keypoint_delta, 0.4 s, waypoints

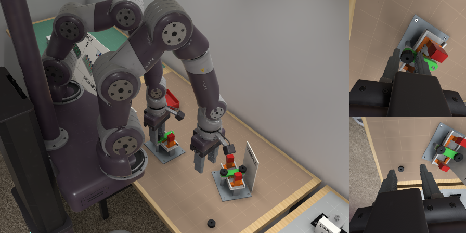R 102 813 745, -1 100 0, 72 0 70, 47. L -52 921 971, -1 100 0, 57 0 82, 32. Base. Camera 1001, 1 65 76, 100 -1 0

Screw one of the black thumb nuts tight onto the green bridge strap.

R500500500 L499500500478500476523500523 B500500500
